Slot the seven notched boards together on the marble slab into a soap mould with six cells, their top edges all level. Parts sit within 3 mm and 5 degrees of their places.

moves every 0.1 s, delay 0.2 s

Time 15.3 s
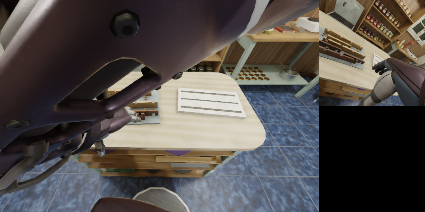C550 R475566284500600500540500592080t513490603i518589604m503590605r489590602l476588586e525491264 E523550

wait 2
Ri501500500r500491501l500498501
Rm501500500r500464495l502480506
Ri502500500m502500500r502446473l505455497
Rr502456456l506448473
Rl504467460
Rl502489468
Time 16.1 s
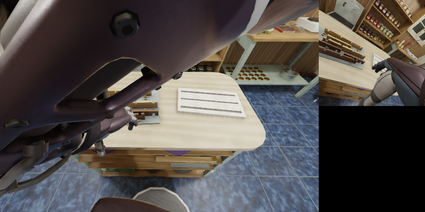C550 R475566284500600500540500592080t513490603i519589604m505590605r490543588l479554589e525491264 E523550

Rl500500488
Rr500500498l501500498
R500498500r500500498l500500498
R500494500l500500498e500494500
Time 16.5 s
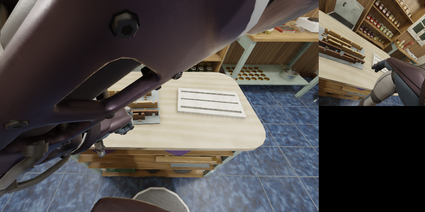C550 R475566284500600500540500592080t513489603i520589604m505590605r491533559l482532552e525491264 E523550

R500487500r500500498e500487500
R500481500l500500499e500481500
R500476500e501478499
R500474500r500501499e501477499
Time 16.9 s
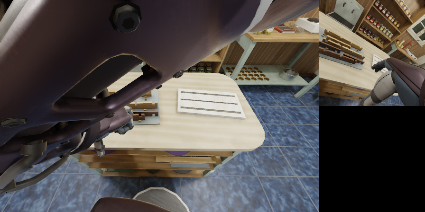C550 R475566284500600500540500592080t513489603i520589604m505590605r491533557l482532551e526491264 E523550

R500476500e501478500
R500478500e500479500
R500479500e500479500
R500480500e499479500
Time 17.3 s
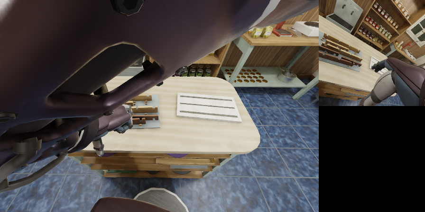C550 R475564284500600500540500592080t513489603i520589604m505590605r491534556l482532550e526490264 E523550

R500480500e499479500
R500479501e500479500
R500479501e500479500
R500479500e500479500
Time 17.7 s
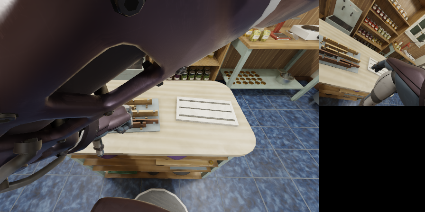C550 R475565284500600500540500592080t513489603i520589604m505590605r491534556l482532550e526490264 E523550

R500479500e500479500
R500479500e499479500
R499479500e500479500
R499480500e499480500
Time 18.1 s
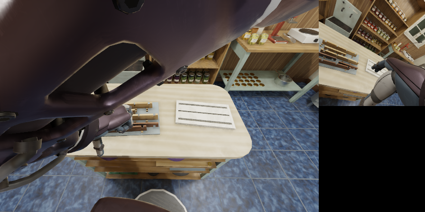C550 R475564284500600500540500592080t513489603i520589604m505590605r491534556l482532550e526489264 E523550

R500483500e499481501
R500488500e497483502
hold
hold
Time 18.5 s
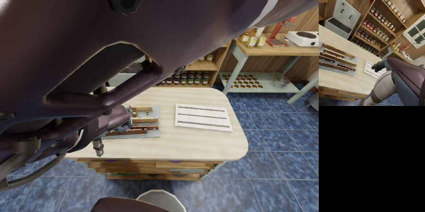C550 R475565284500600500540500592080t513489603i520589604m505590605r491534556l482532550e526490264 E523550

hold
hold
hold
B500500502
